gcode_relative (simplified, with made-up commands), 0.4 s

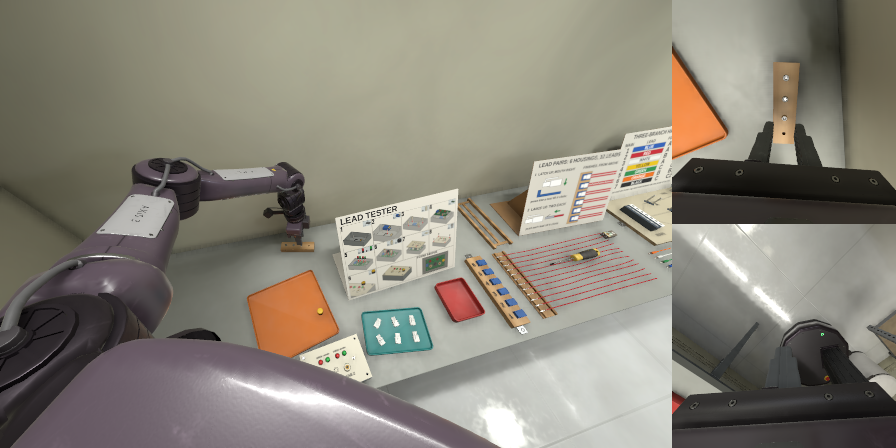R 129 -449 156, 1 0 -100, -99 12 -1, 0. L 544 324 72, 0 -1 -100, 96 30 0, 26. Base. Head 20 50. Camera 126 26 755, 60 22 -77, 34 -94 0

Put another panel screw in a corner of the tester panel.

T2 G91 G1 X-0.2 Y0.6 Z-4.2
